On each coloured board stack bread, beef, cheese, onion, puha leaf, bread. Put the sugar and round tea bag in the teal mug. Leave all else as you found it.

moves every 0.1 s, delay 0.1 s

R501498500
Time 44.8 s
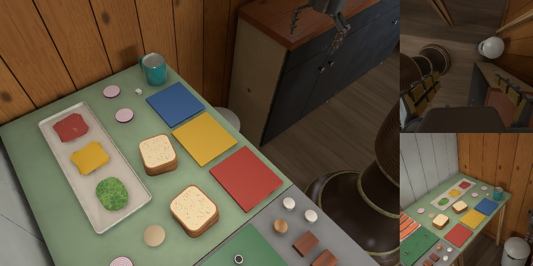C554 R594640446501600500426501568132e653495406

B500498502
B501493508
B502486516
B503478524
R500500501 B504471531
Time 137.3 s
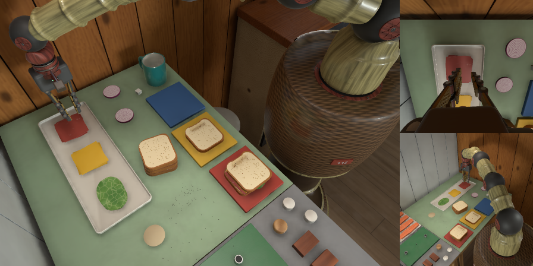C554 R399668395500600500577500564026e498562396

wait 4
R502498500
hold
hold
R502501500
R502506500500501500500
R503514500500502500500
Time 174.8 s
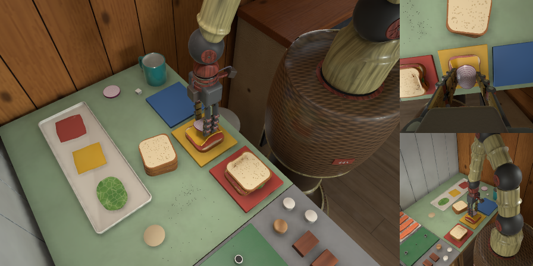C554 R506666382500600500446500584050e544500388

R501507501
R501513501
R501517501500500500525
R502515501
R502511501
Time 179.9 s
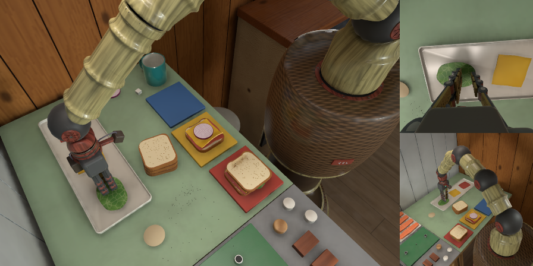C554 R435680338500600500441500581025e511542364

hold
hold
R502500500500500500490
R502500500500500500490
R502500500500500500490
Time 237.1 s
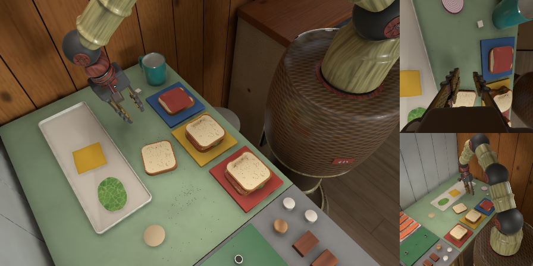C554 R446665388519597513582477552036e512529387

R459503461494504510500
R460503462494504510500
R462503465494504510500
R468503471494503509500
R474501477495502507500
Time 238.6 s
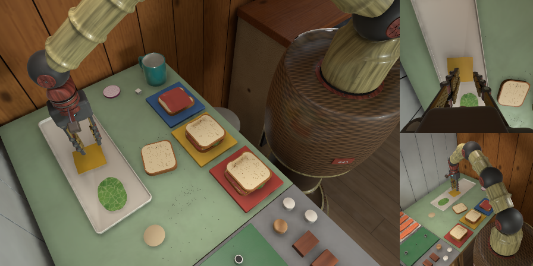C554 R421668364500600500588500547036e507540379

hold
hold
hold
hold
hold
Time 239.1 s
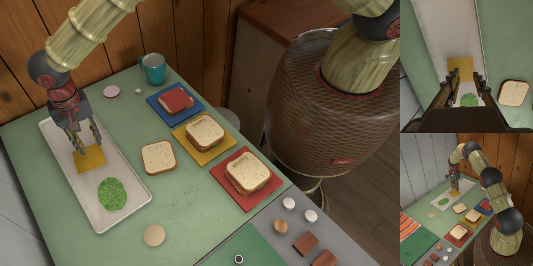C554 R421668365500600500588500547036e507540379

hold
hold
hold
R501501501
R502506501500501500500
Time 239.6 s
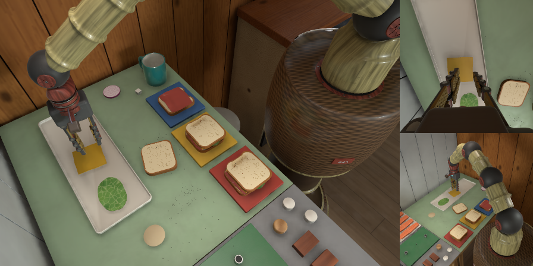C554 R421669365500600500588500547036e507540379

R502514501
R502519500500502500500
R502521500
R502519500
R501513501
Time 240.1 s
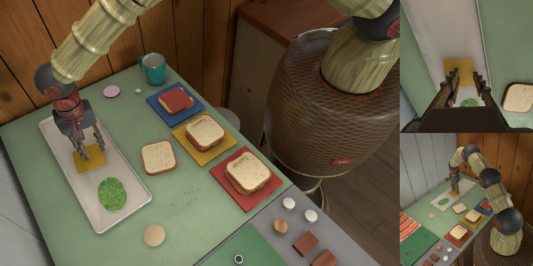C554 R421678364500600500589500545036e505546379

R501507501
R501502501
hold
hold
hold
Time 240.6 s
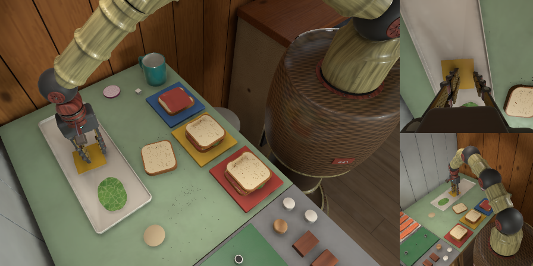C554 R421680364500600500589500545036e504548379

hold
R501501501500500500464
R501502501
R501503501
hold
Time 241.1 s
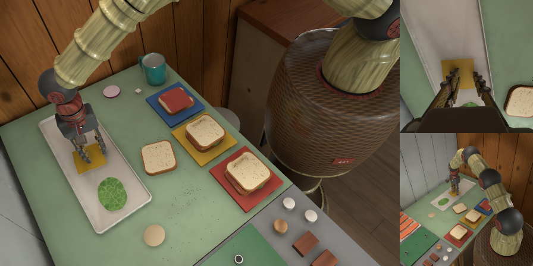C554 R421680364500600500589500545028e504548379

hold
hold
hold
hold
hold
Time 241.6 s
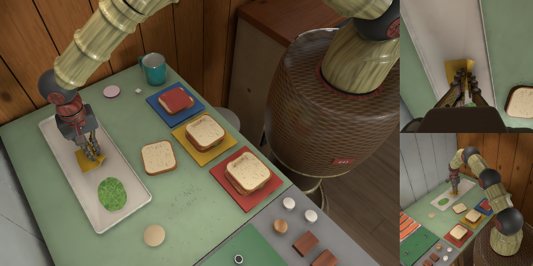C554 R421681364500600500589500545004e504548379

hold
hold
hold
hold
hold
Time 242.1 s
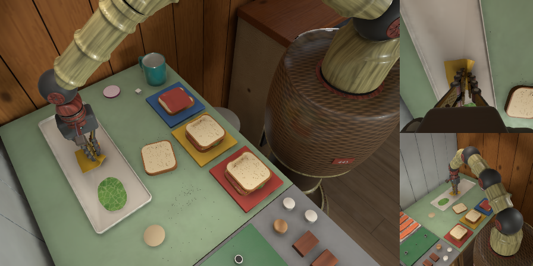C554 R421681364500600500589500545004e504548379

hold
R502496501
R501491501
R499481499
R497471499
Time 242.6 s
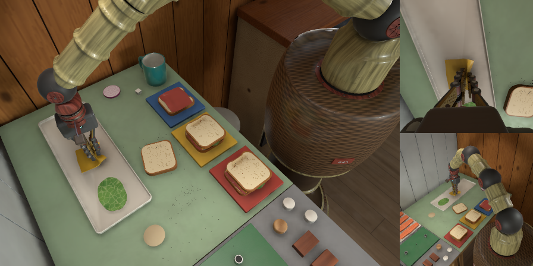C554 R421678364500600500589500545004e505546379

R497461499
R500457503
R513464514501499497500
R530477527503498495500
R541489536504497493500
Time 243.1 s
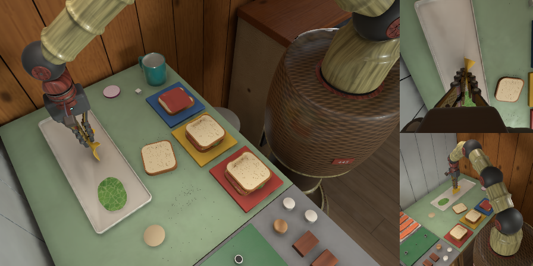C554 R427661370503600502589496546004e510534381

R544491538504497493500
R545493538504497493500
R544494538504497493500
R545494539504497493500
R544494539504497493500
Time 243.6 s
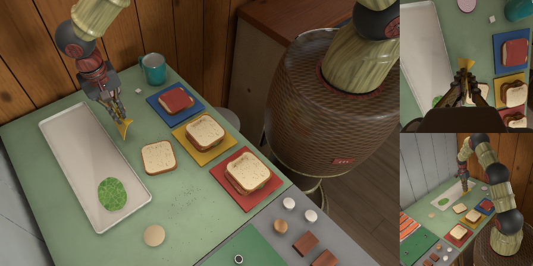C554 R446659387513599508586485550003e517522389

R544494539505496493500
R545494539505497493500
R545495538505497493500
R545496539504497493500
R544498539504496492500
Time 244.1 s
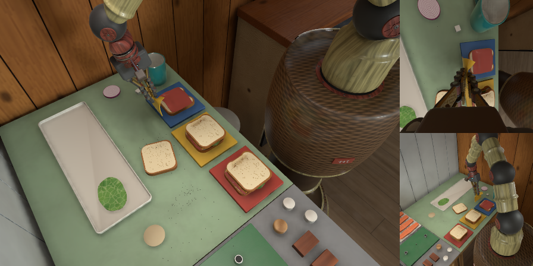C554 R468656406522596516581473553003e525513396

R544500539504497492500
R543502537505497493500
R540503534505497494500
R534503528504497495500
R527503522503498496500
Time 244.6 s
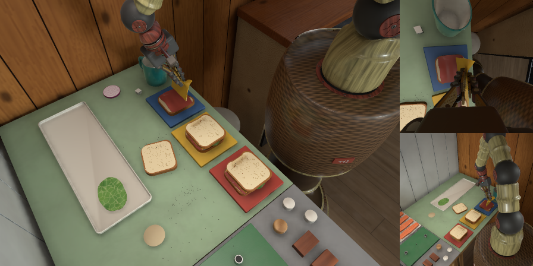C554 R488657424531592523574461555003e529510403

R519503516502499497500
R512502510502499498500
hold
hold
hold
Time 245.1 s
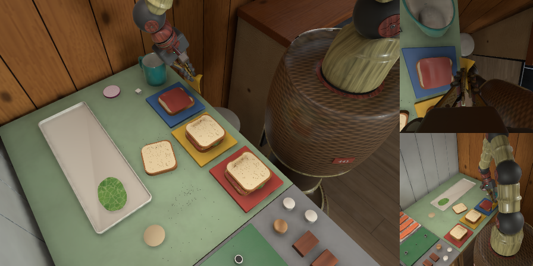C554 R493659429533591526572458555003e530510405

hold
hold
R501499499
hold
hold
